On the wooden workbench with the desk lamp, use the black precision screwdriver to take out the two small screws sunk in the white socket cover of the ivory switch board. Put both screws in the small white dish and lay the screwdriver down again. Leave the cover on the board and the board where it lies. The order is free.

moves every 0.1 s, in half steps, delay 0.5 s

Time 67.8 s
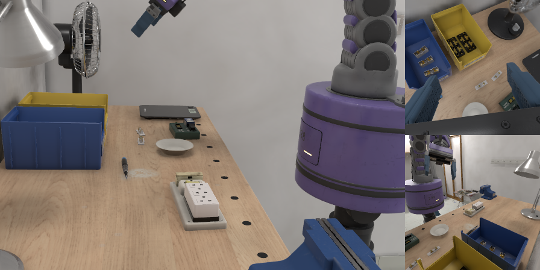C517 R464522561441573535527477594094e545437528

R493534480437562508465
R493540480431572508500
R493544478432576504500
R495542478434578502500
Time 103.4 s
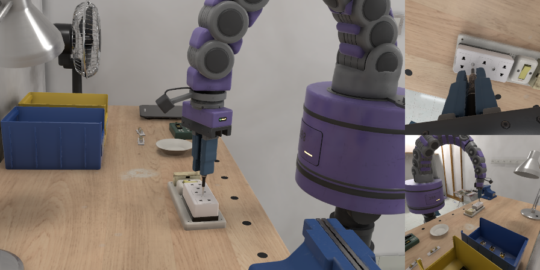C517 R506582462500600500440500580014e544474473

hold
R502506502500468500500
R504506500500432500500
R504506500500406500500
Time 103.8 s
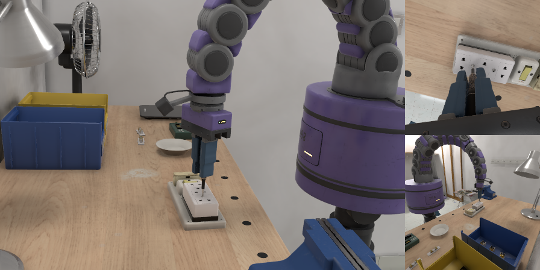C517 R506583462500600500440500580014e543475473

R506506500498390500500
R506506500498384500500
R508506500500382500500
R506506502500382500500
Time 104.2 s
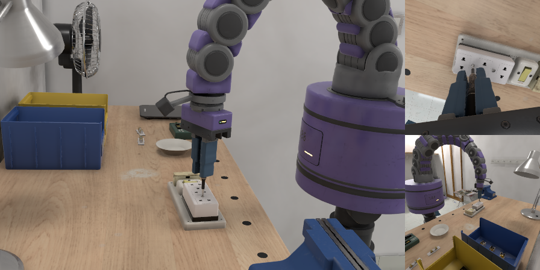C517 R506583462500600500428500569014e543475473

R506506502498382498500
R506506504498382498500
R506506504500382500500
R506506506500382500500
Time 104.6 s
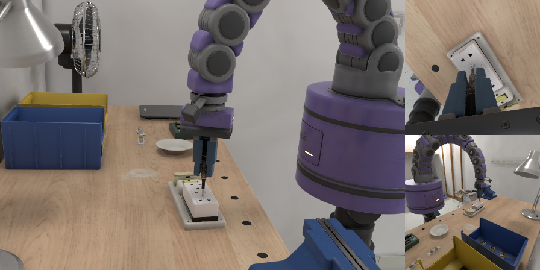C517 R507583461499600500400499497014e542473472

R506506506500382498500
R504506506500382498500
R504506506500382498500
R502506506502382498500
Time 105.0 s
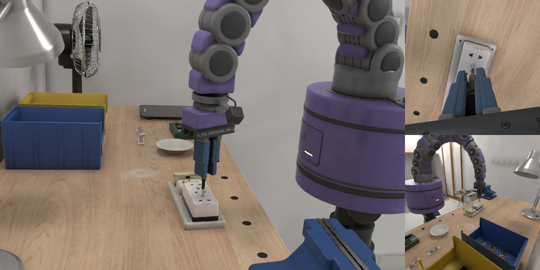C517 R507583462499600500438499421014e539471474

R502506506502382498500
R502506506500382500500
R500506506500382500500
R500506504502382500500
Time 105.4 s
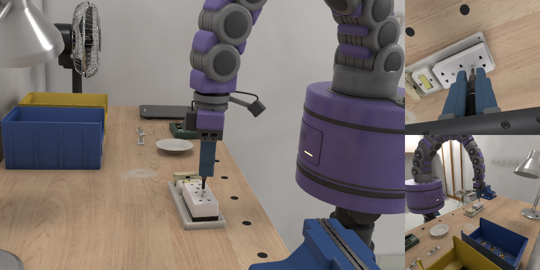C517 R508583462499600499520500402014e535469477

R498506504502382500500
R498506502500382500500
R498506502500382500500
R498506500500382500500
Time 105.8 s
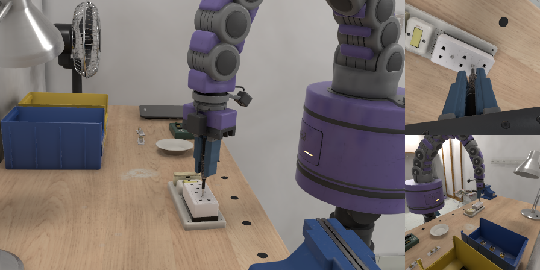C517 R507583463499600499588500452014e531469481

R500506500500384502500
R500506500500398502500e494512502
R500504500500416502500
R500496500500450500500
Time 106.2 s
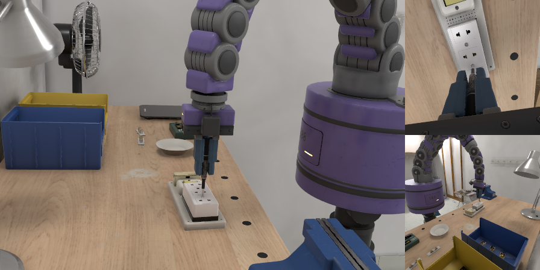C517 R506583463500600499593500536014e528469485

R502488502500488500500
R504486504500530502500
R504488504500564500500
R504492504500590500500
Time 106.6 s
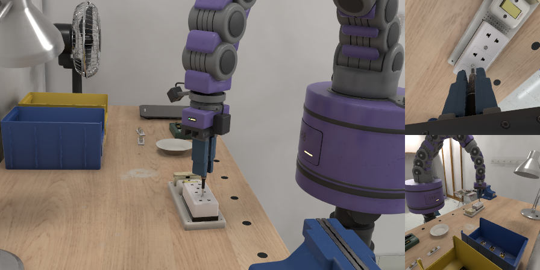C517 R506583462500600500540500592014e527470487

R504494504500608500500
R506494504500614500500
R504494504500614500500
R506496504500616500500
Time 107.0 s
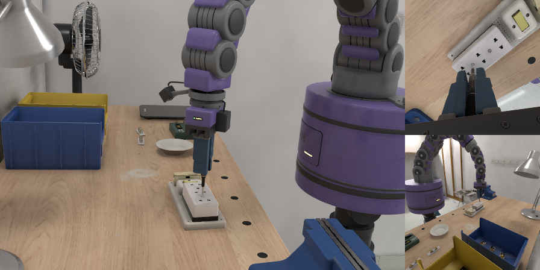C517 R506581463500600500542500591014e528468487

R506496502500616500500
R506496500500616500500
R506496500500616500500
R506498500500616500500
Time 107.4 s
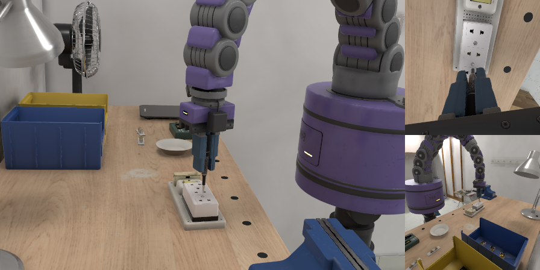C517 R507581463500600500594500533014e530467484

R504498498500616500500
R502496498500616500500
R502496498500616500500
R502496498498616500500
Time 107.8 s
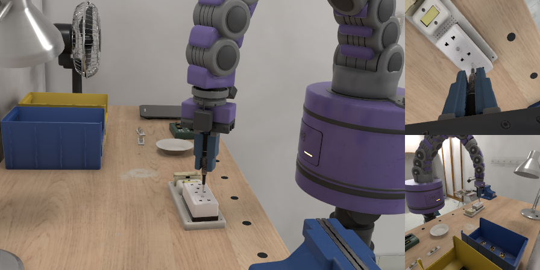C517 R507581463500600500586500449014e534467480

R500496498498616500500
R498496498500616500500
R500498498500616500500
R500498500500616500500
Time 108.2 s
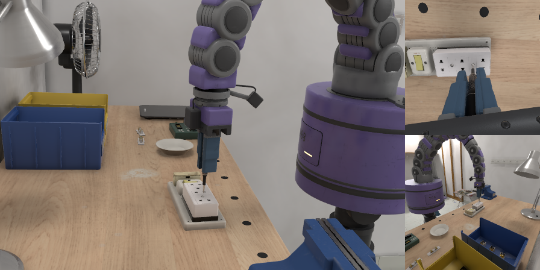C517 R508581462500600500517500401014e537468476

R498496502500616500500
R498498504500616500500
R498498504500616500500
R498498502500616500500
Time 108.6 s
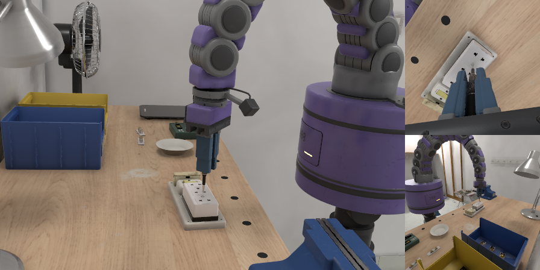C517 R507581461500600500435500424014e541470474

R498500504500614500500
R500500504500600500500
R500500504500580500500
R500500504500548500500
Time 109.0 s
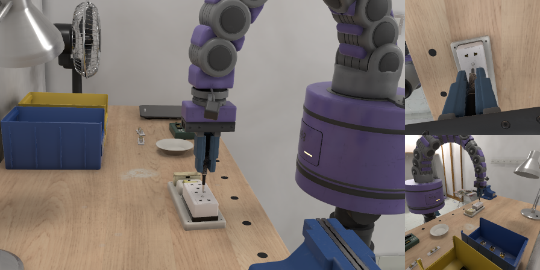C517 R507581461500600500400500500014e543472473

hold
hold
hold
R502498502
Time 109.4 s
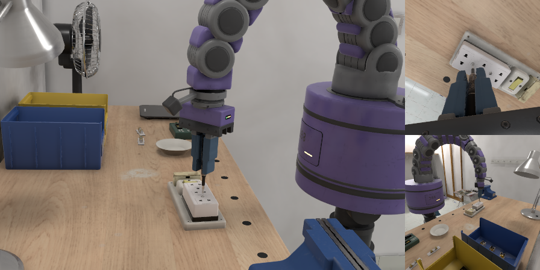C517 R506581461500600500429500570014e544474473

R502500502
R504506502
R504510502
R502506502
hold
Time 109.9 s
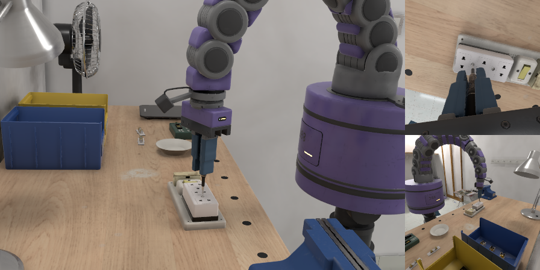C517 R506582462500600500440500580014e543474473

hold
R502506502500468500500
R504506500498432500500
R504504500498406500500
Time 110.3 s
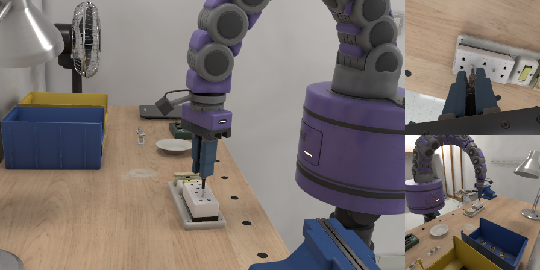C517 R506583462500600500439500580014e543475473

R506504500500392500500
R506504500500384500500
R506504502500382500500
R506504502500382500500e494500498
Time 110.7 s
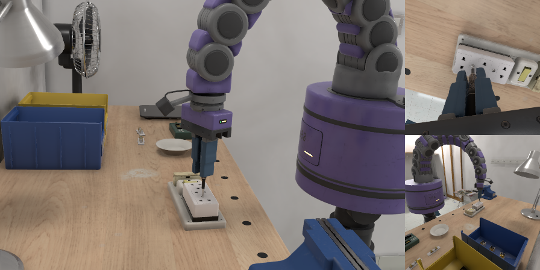C517 R506583461500600500427500569014e543475473

R506504502500382500500
R506504504500382498500
R506504504500382498500
R504504506498382498500
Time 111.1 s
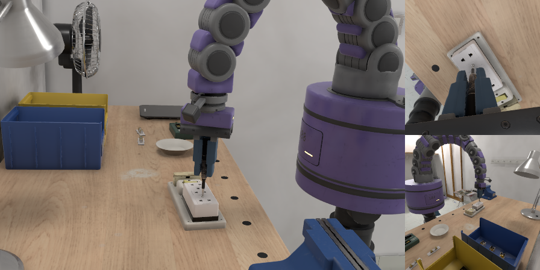C517 R507583461499600500400499496014e542473473

R504504506498382498500
R504504506500382498500
R504504506502382500500
R502504506500382500500
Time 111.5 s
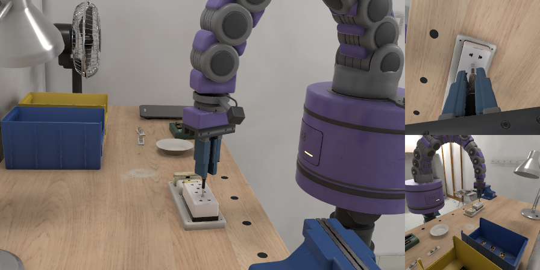C517 R507583461499600500438500421014e540471473

R500504506500382498500
R500504506502384498500
R500504504502382500500
R500504504500382500500
